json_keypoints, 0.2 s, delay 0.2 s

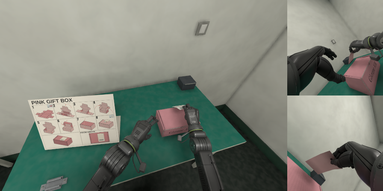R 521 -229 185, 88 -9 -47, 48 16 86, 0, tips 13 38 104, 20 46 105, 4 45 105, -9 36 47, -18 36 43. L 384 -39 219, 53 -49 -70, -62 34 -71, 62, tips 13 -2 105, 20 -76 105, 5 -77 105, -8 -34 55, -18 -33 50. Base. Camera 132 0 682, 70 0 -71, 0 -100 0
{"right": {"points": [415.2, -218.5, 241.4, 516.0, -231.0, 176.7, 525.5, -227.7, 194.0], "thumb": [12.5, 37.6, 104.1], "index": [20.0, 45.8, 105.0], "middle": [3.7, 45.2, 104.7], "ring": [-8.6, 36.1, 47.0], "little": [-18.4, 35.6, 42.6]}, "left": {"points": [320.4, 19.1, 302.9, 358.5, -25.3, 190.5, 409.0, -53.1, 248.1], "thumb": [12.9, -2.4, 104.7], "index": [19.9, -76.2, 105.3], "middle": [4.9, -76.9, 105.2], "ring": [-8.2, -34.1, 55.2], "little": [-18.3, -33.3, 49.6]}, "base": [0.0, 0.0, 0.000]}

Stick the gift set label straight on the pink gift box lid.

{"right": {"points": [408.5, -224.5, 208.9, 509.3, -235.5, 144.0, 518.8, -232.1, 161.3], "thumb": [14.3, 53.5, 97.1], "index": [18.3, 37.2, 101.9], "middle": [4.0, 36.9, 100.4], "ring": [-8.9, 35.4, 46.9], "little": [-18.1, 35.6, 42.4]}, "left": {"points": [320.6, 18.5, 302.9, 358.4, -25.7, 190.2, 409.3, -53.8, 248.2], "index": [19.9, -76.4, 105.3], "middle": [4.9, -77.4, 105.2], "ring": [-8.2, -34.1, 54.5], "little": [-18.1, -33.3, 49.3]}, "base": [0.1, 0.0, 0.000]}
